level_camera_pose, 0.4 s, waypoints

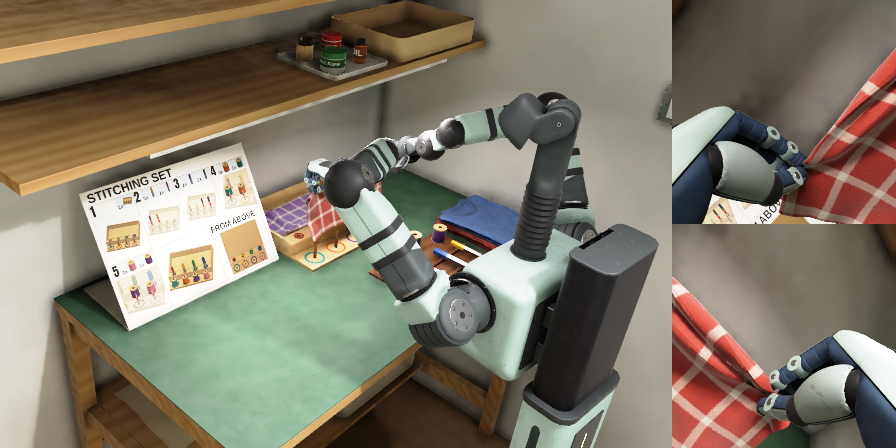R 153 777 1580, -27 91 30, -62 -40 67, 0, tips 12 29 106, 21 41 105, 3 41 106, -8 37 47. L 9 777 1450, -27 92 29, 62 40 -68, 0, tips 13 -34 103, 20 -44 105, 4 -42 104, -8 -36 47. Base. Camera 976, 4 51 86, 100 -7 0
R538694645473591530438460567000t500500500i500500500m500500500r500500500 L502694613473592529562540432000t500500500i500500500m500500500r500500500 B500500500

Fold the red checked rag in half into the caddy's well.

R522694665468589532437455563000t502520493i497492496m501491495r500499500 L487695630468590531563544437000t501491496i499505497m500504498
